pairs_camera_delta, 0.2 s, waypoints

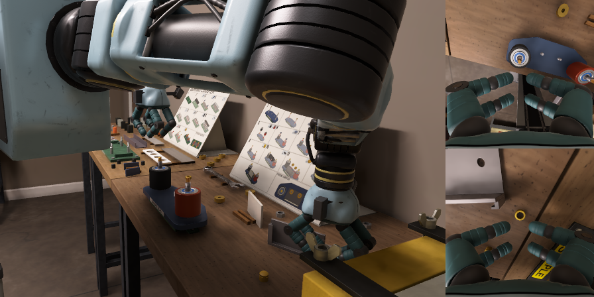R 171 188 576, -2 98 22, 77 16 -61, 23, tips 19 -20 109, 19 20 109, -19 20 109, -19 -19 109. L -175 -24 872, -3 98 22, 68 17 -71, 16, tips 19 16 109, 19 -16 109, -19 -16 109, -19 16 109. Base. Camera 334, 3 -98 -21

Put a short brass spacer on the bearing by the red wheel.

R: position x=-1 y=+17 z=+2 grip=-1 thumb thumb_x=+0 thumb_y=+0 thumb_z=+0 index index_x=+0 index_y=+0 index_z=+0 middle middle_x=+0 middle_y=+0 middle_z=+0 ring ring_x=+0 ring_y=+0 ring_z=+0 | L: position x=+0 y=+1 z=+1 rotation rx=-0.2 ry=+0.6 rz=+0.0 grip=-1 thumb thumb_x=+0 thumb_y=+0 thumb_z=+0 index index_x=+0 index_y=+0 index_z=+0 middle middle_x=+0 middle_y=+1 middle_z=-1 ring ring_x=+0 ring_y=+0 ring_z=+0 | base forward=+0 left=+0 turn_left=+0.0
